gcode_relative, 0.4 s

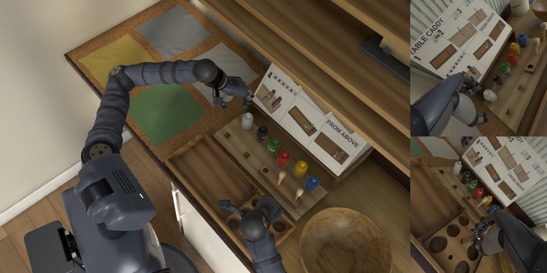R 450 -78 123, 0 0 -100, 87 50 0, 11, tips 16 33 124, 23 59 125, 6 59 125, -10 43 56, -22 42 51. L 557 288 182, 0 0 -100, -97 26 0, 55, tips 15 -12 124, 21 -81 125, 4 -81 125, -13 -82 122, -27 -84 109. Base. Camera 113 -374 1332, 22 45 -87, 90 -44 0

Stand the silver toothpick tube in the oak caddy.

T1 G91 G1 X-0.7 Y0.7 Z-6.1 A0.0 B0.0 C0.0 S0.0
T2 G91 G1 X0.0 Y0.0 Z0.0 A0.0 B0.0 C0.0 S55.2
